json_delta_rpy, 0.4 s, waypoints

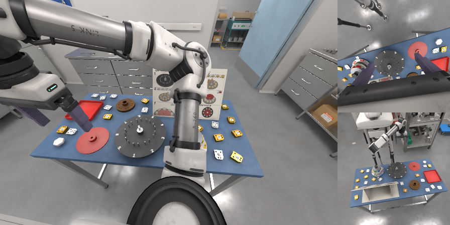R 386 288 335, 0 0 -100, 0 100 0, 110. Base. Head 8 46. Camera 251 11 552, 69 10 -72, 14 -99 0

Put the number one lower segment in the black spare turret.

{"arm": {"position": {"x": -1.3, "y": 0.7, "z": 0.3}, "rotation": {"roll": 0.0, "pitch": -0.1, "yaw": 0.0}}, "base": {"forward": 29.5, "left": -21.5, "turn_left": 0.1}}
